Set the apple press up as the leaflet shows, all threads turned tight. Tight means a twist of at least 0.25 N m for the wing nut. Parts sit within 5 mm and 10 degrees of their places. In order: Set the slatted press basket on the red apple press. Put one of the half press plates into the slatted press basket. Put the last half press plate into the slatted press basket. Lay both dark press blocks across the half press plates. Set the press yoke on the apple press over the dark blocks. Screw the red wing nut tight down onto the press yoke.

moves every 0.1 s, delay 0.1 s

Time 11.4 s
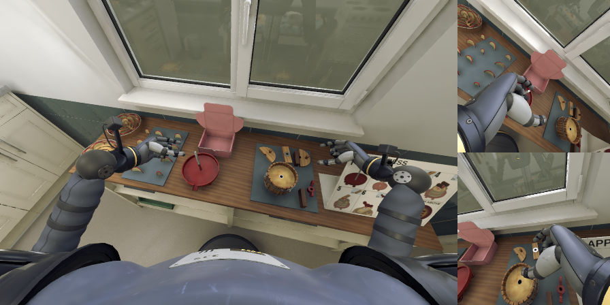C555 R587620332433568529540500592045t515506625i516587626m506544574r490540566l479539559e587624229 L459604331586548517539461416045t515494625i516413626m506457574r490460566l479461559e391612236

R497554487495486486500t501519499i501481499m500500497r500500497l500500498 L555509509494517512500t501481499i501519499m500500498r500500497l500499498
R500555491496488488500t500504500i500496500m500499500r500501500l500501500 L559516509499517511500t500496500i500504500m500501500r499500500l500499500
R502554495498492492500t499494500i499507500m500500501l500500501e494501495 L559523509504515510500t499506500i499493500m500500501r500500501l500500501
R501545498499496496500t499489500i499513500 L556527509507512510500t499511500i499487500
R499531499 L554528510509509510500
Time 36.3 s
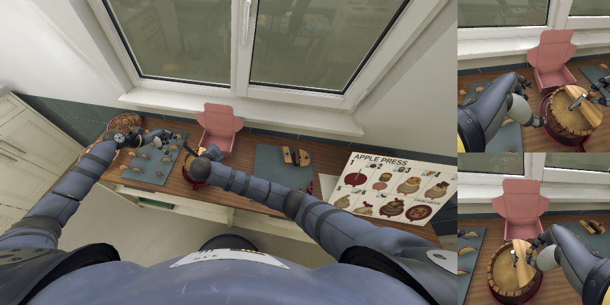C555 R474641346461587532563499578004t517533624i518558626m507545563r490542556l478541551e551617286 L436640359561579490487498401051t515499625i515408625m506457575r490460566l478461559e383601262

R499502499500504500500
R499503498500505499500e493499502
R499505498500505499500e495496505
R500508500e499495507
R500512500500501500500e501498503
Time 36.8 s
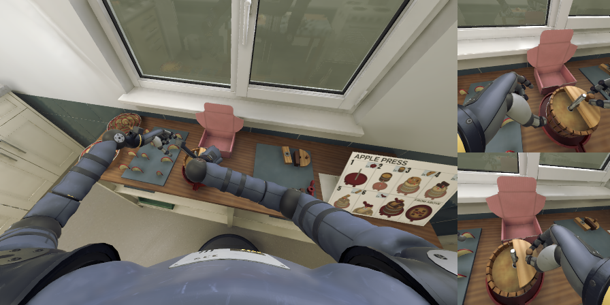C555 R473643346464587534568499573004t517533624i518558626m507545563r490542556l478541551e549616286 L436640359561579490487498401051t515499625i515408625m506457575r490460566l478461559e383601262

R501514500e501501499
R500513499
R500510499
R500506500
R500502500
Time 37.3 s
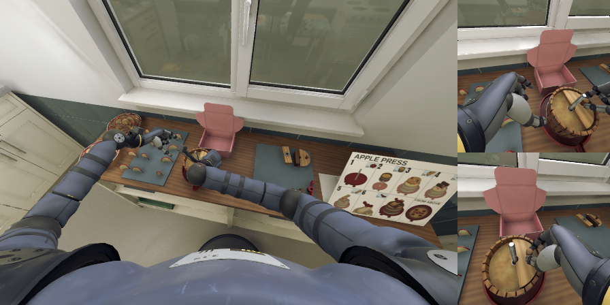C555 R473649346465587534569499573004t517533624i518558626m507545563r490542556l478541551e549616286 L436640359561579490487498401051t515499625i515408625m506457575r490460566l478461559e383601262

hold
Rt504519493r500501499l500501500
hold
R500500500t503515495i501485494r500501500
Rt501505499i500495499r500500501l500499500
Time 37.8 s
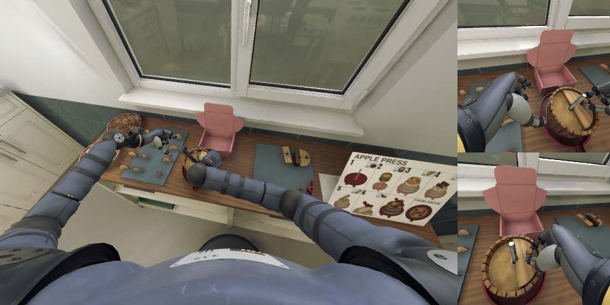C555 R473650346465587534569499573004t518533624i518558626m507545563r490543556l478542551e549616286 L436640359561579490487498401051t515499625i515408625m506457575r490460566l478461559e383601262

Rt499499500i500501500r500499500
Rt499498500i500502500r500499500
Rt499497500i500503500
Rt500496500i500504500
Rt499497500i499505500m500499505r500499504l500500503
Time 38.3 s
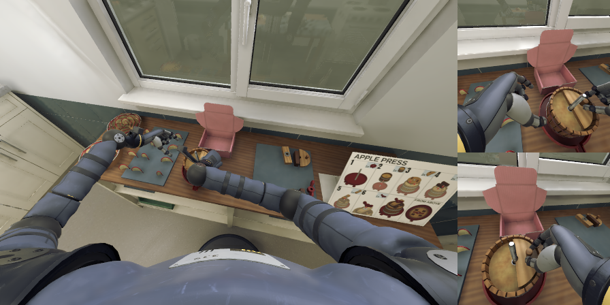C555 R473650346465587534569499573009t517530624i518561626m507545563r490542556l478541551e549616286 L436640359561579490487498401051t515499625i515408625m506457575r490460566l478461559e383601262

Rt499499500i498504500m500498507l501499503
Rm500498507r500499507l501499506
Rt499500500i498501500m500500506
R501499500t499500500m500500505r500500504
R502490498m500500502r500500502l500500502
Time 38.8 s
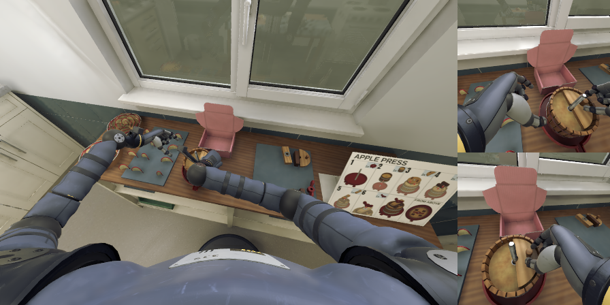C555 R473650346465587534569499573012t516528624i516566626m507543571r490540563l478540557e549616286 L436640359561579490487498401051t515499625i515408625m506457575r490460566l478461559e383601262

R504479497m500500502r500500502
R511469497499500500500e508495508
R521464499497499500500l501500501e516493511
R538470506493498500500e531494509
R555480513488497500500e543493507
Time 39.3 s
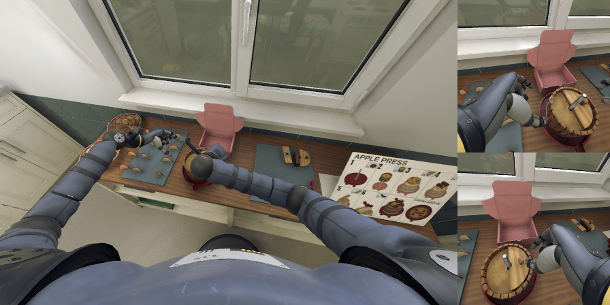C555 R480636345464588531568502574013t515527625i515566626m507543574r490540566l479540559e554615289 L436640359561579490487498401051t515499625i515408625m506457575r490460566l478461559e384601262

R563488518485495498500l500499501e547489507
R564491520483494496500e545484508
R563495520483492494500e542481508
R562499519484489493500e541480506
R562503517486488492500e539480503
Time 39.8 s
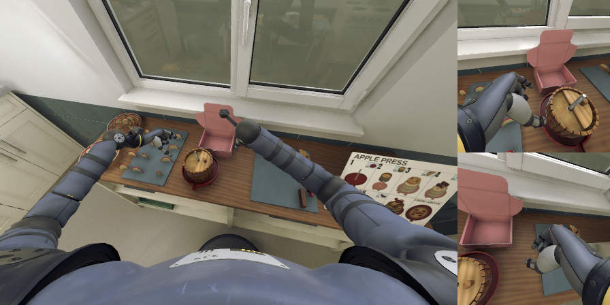C555 R514631353469595500560519578013t515527625i515566626m507543574r490540566l479539560e577608293 L436640359561579490487498401051t515499625i515408625m506457575r490460566l478461559e383601262

R563506515487487491500e536480500
R563509512489486491500e535481496
R563511510492485491500e534482493
R562513508494485491500
R562514507496485490500
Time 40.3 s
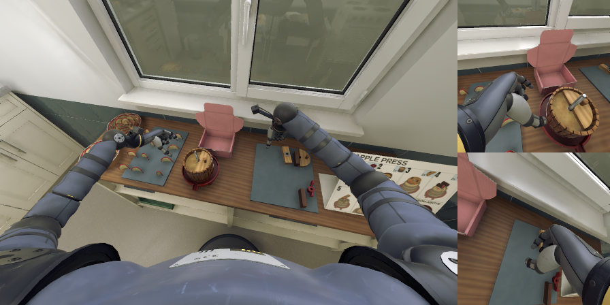C555 R549635360488596475542528586013t515527625i515566626m507543574r490540566l479539560e597597292 L436640359561579490487498401051t515499625i515408625m506457575r490460566l478461559e383601262

R561517506499486488500
R560520506501487487500
R558523507503488485500
R556526508505490482500
R553531510507492480500e509499490
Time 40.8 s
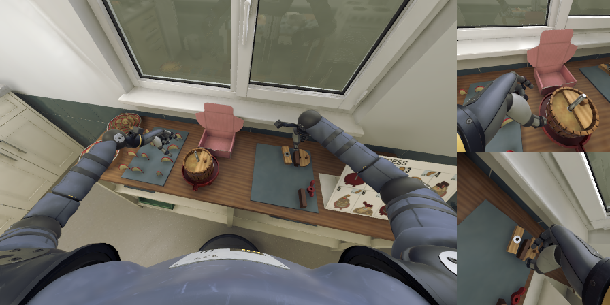C555 R579645363514596474527521594013t515527625i515566626m507543574r490540566l479539560e610592284 L436640359561579490487498401051t515499625i515408625m506457575r490460566l478461559e383601262

R548533512508494479500e503503493
R538528510508495482500e498506496
R525521507507497487500e497507497
R512512504504499493500
R503504501502499497500
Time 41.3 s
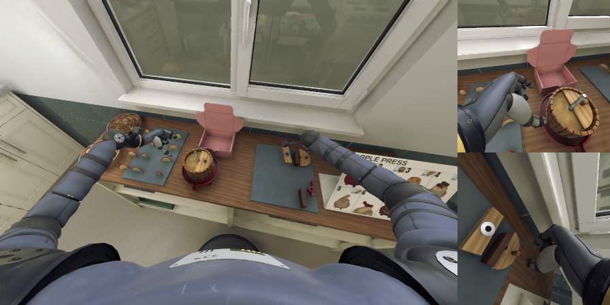C555 R604659368547588488521502598013t515527625i515566626m507543574r490540566l479539560e612593281 L436640359561579490487498401051t515499625i515408625m506457575r490460566l478461559e383601262

hold
hold
hold
hold
R504510499t500498500i500502500
R508521499
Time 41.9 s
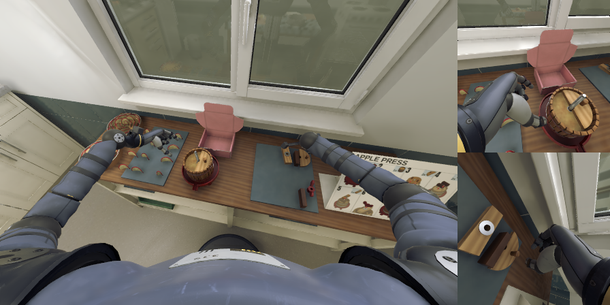C555 R605660369549587490520500598013t515527625i515566626m507543574r490540566l479539560e611594280 L436639359561579490487498401051t515499625i515408625m506457575r490460566l478461559e383601262

R508528498
R506529498
R504524499
R501516500
R500508500
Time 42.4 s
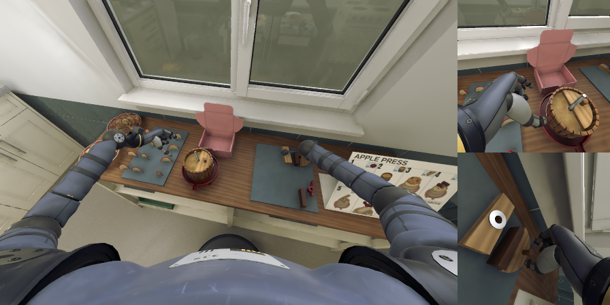C555 R608674368549587490520500598015t515526625i515568626m507543574r490540566l479539560e608598280 L436639359561579490487498401051t515499625i515408625m506457575r490460566l478461559e383601262

hold
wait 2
Rt500506500i500493500
hold
Rt500506500i500493500
Rt500505500i501493500
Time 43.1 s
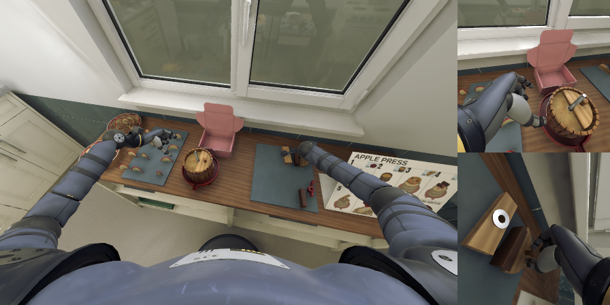C555 R608675368549587490520500598009t515529625i515563626m507543574r490540566l479539560e607599280 L436639359561579490487498401051t515499625i515408625m506457575r490460566l478461559e383601262

Rt500505500i501493500
Rt500504499i501494498l500500499
Rt501512496i502487495m500500497r500500498l501501498
Rt502519492i503481491r500500497l501500497
R500495500t502521492i503481492m500500497l501501497
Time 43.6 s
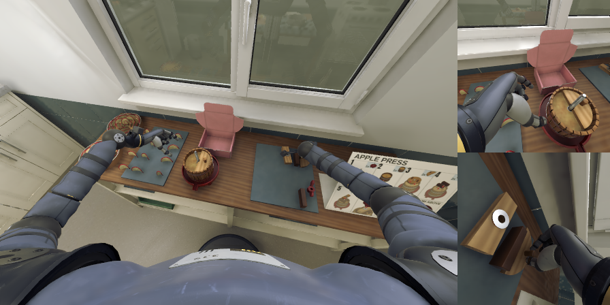C555 R608675368549587490520500598005t515532625i516559626m507543574r490540565l479539559e607599280 L436639359561579490487498401051t515499625i515408625m506457575r490460566l478461559e383601262

R500485500t503522492i504480492m500500497r500500497
R496474494498501500500m500500497r500500497l501500497
R490468482496503500500m500500497l500500498e515487494
R482465472497504499500m500500497r500500497l500500498e517487491
R474462465500505499500t504520493i499479491m500500497l500500498
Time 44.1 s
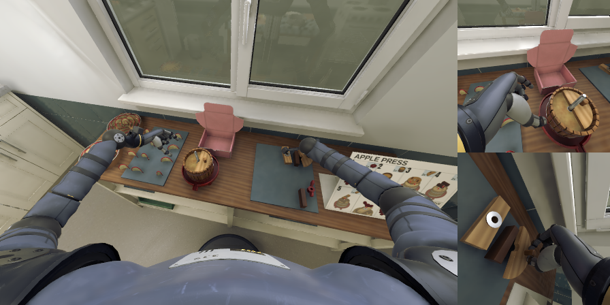C555 R606666365549586487522502598003t514534624i520558626m507544569r490540561l479539555e611595278 L436640359561579490487498401051t515499625i515408625m506457575r490460566l478461559e383601262

R474465464502506500500
R483472470502506500500t506520493m500500497r500501498l500501498
R491484480501504501500i503480492
R497494491
Rm500501498r500501499l500501499
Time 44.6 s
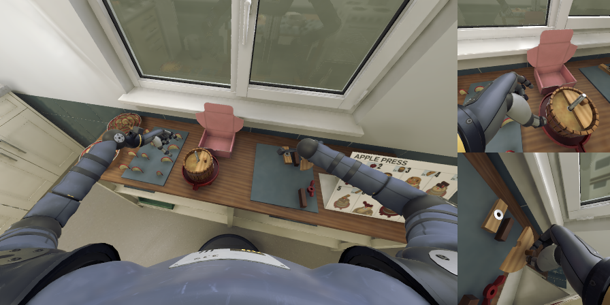C555 R596650349548587485530500595003t516533624i516558625m507544564r490541558l479540552e618592272 L436640359561579490487498401051t515499625i515408625m506457575r490460566l478461559e383601262

hold
hold
Rr499501499
B500500501
B500500507
B500500518
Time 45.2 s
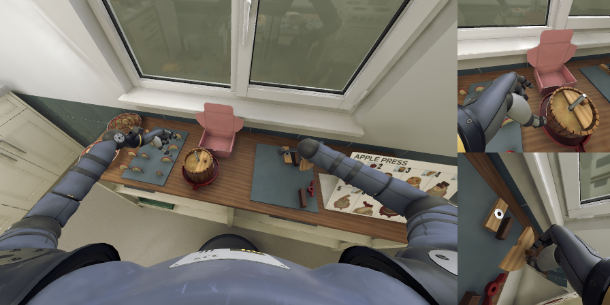C555 R596650349547587485530500595004t517533624i516558625m507545563r490542556l478541551e618592272 L436640359561579490487498401051t515499625i515408625m506457575r490460566l478461559e383601262

B500500532
R498499501 L498500499 B500500545
R497499501 B500500556
Rt501520493r500501499 L498500499 B500500564
B500500570
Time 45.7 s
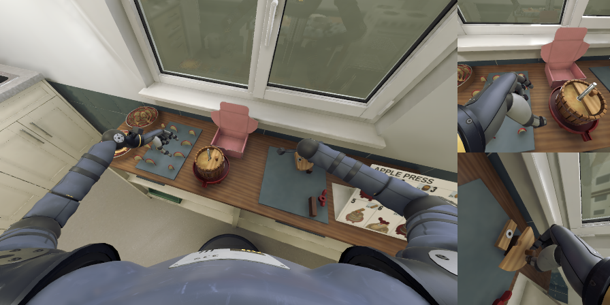C555 R596650349547587485530500595004t517533624i516558625m507545563r490542556l478541551e618592272 L436640359561579490487497401051t515499625i515408625m506457575r490460566l478461559e383601262

B500500574
B500500575
R499499500 B500500575
B500500572
B500500567
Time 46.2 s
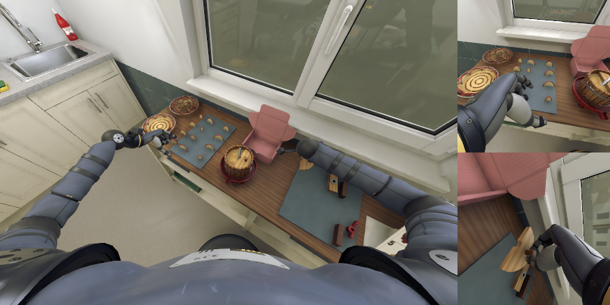C555 R596650349547587485530500595004t516533624i516558626m507545563r490543556l478541551e618592272 L435640359561579490487498401051t515499625i515408625m506457575r490460566l478461559e383601262

B500500559
R501500499 B500500549
B500500538
B500500525
R502500499 L502500501 B500500512
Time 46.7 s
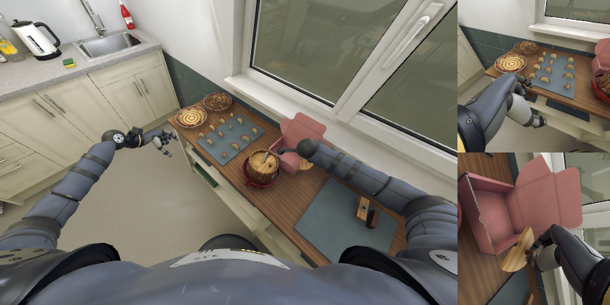C555 R596650349547587485530500595004t516533624i516558626m507545563r490543556l478541551e618592272 L436640359561579490487498401051t515499625i515408625m506457575r490460566l478461559e383601262

hold
hold
hold
hold
hold
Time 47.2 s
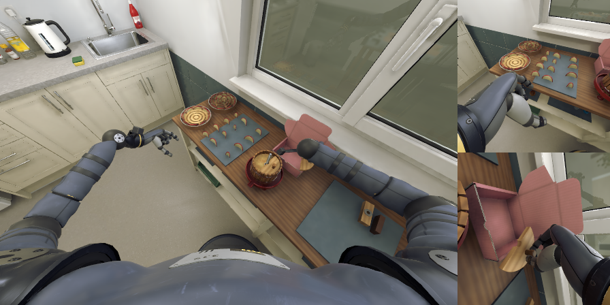C555 R596650349547587485530500595004t516533624i516558626m507545563r490543556l478541551e618592272 L436640359561579490487498401051t515499625i515408625m506457575r490460566l478461559e383601262

R493487499499493502500
R486474498498486504500
R479463498496479506500
R474457497495474506500
R472459498495471505500
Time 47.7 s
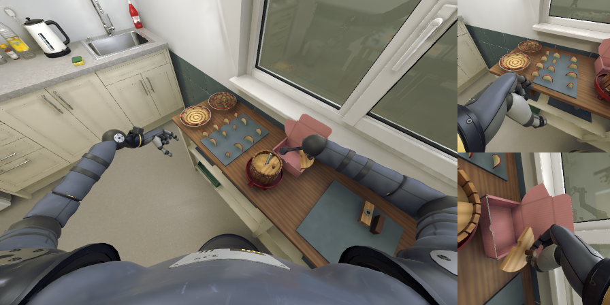C555 R590640348545589491512505599004t516533624i516558626m507545563r490543556l478541551e622587271 L436640359561579490487498401051t515499625i515408625m506457575r490460566l478461559e383601262

R471465498495470503500
R472473499495470501500
R473479500496470500500
R474485500498470499500
R475490501499470499500
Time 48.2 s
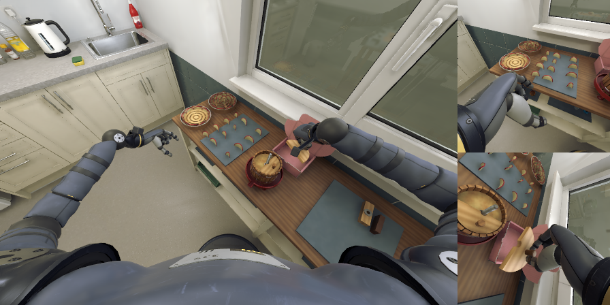C555 R575623348542590507457513589004t516533624i516558626m507545563r490543556l478541551e626578271 L436640359561579490487498401051t515499625i515408625m506457575r490460566l478461559e383601262

R477493502500469499500
R478496502500469500500e502492503
R480498502500470500500e501493504
R481499504501470501500e498497505
R481502504500470501500e497498507
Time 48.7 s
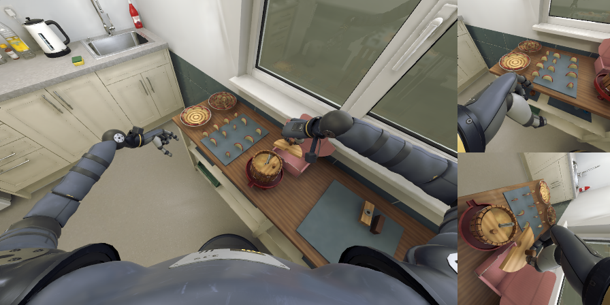C555 R562619350534590529416515552004t516533624i516558626m507545563r490543556l478541551e627574273 L436639359561579490487498401051t515499625i515408625m506457575r490460566l478461559e383601262

R482503504500470501500
R482504503500469501500
R483505503500469501500
R483506503500469500500
R483506503500469500500
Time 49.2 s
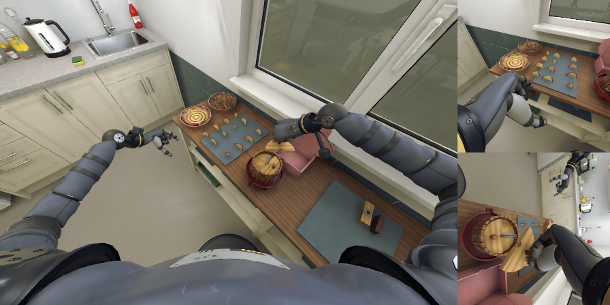C555 R552621352514590541401513504004t516533624i516558626m507545563r490543556l478541551e624575278 L436640359561579490487498401051t515499625i515408625m506457575r490460566l478461559e383601262

R482506502500469500500
R482506501500470500500
R482507500501470499500
R484510499501471499500
R489524498501478500500
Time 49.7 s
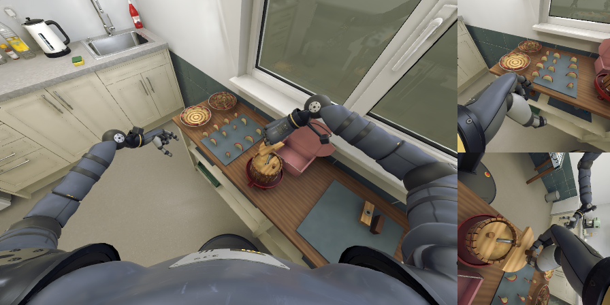C555 R541625353487590542418513445004t516533624i516558626m507545563r490543556l478541551e614579289 L436640359561579490487498401051t515499625i515408625m506457575r490460566l478461559e383601262

R495536497501486500500
R500536496
R502526497500498500500
R502514498
hold
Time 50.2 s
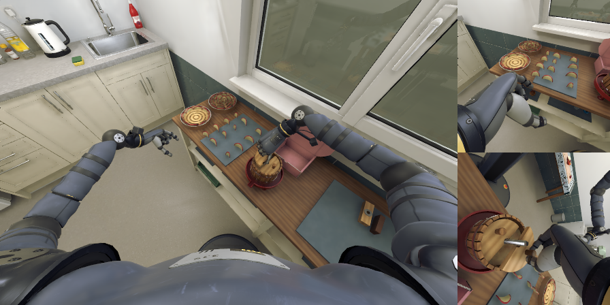C555 R538639352477590538433514427004t516533624i516558626m507545563r490543556l478541551e608586291 L436640359561579490487498401051t515499625i515408625m506457575r490460566l478461559e383601262

hold
hold
R501502500500502501500
R502506499500503502500
R502510499
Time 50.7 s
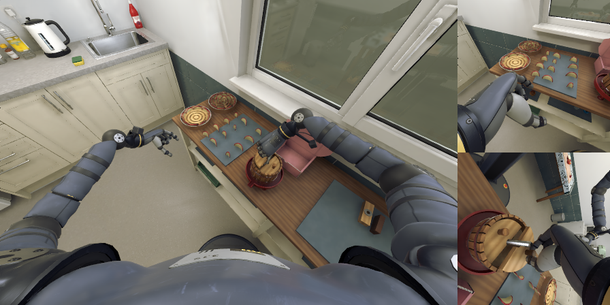C555 R538642352477589538432513428004t516533624i516558626m507545563r490543556l478541551e608586290 L436640359561579490487498401051t515499625i515408625m506457575r490460566l478461559e383601262

R501513499
R500514499e499502499
R500512500
R500508500
R501507499
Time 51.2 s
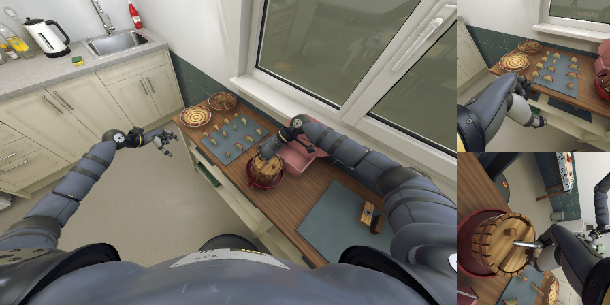C555 R538648352476589539431513429004t515533624i516558626m507545563r490543556l478541551e608588289 L436640359561579490487498401051t515499625i515408625m506457575r490460566l478461559e383601262

R501505499
hold
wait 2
R500500500500500500500
R499498501
R499498501500500501500
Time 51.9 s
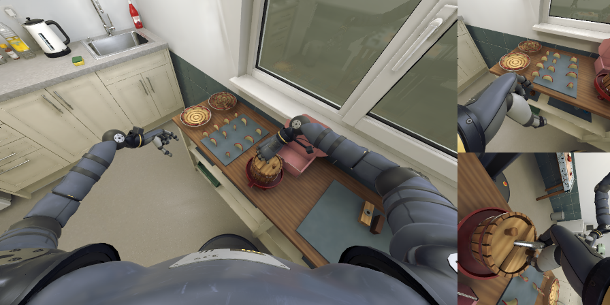C555 R538649352476589539431513429004t515533624i516558625m507545563r490543556l478541551e608589290 L436640359561579490487498401051t515499625i515408625m506457575r490460566l478461559e384601262

R499499501501500501500
R500501500503500502500
R501502499504500503500
R502502498503500503500
R502502498502500502500
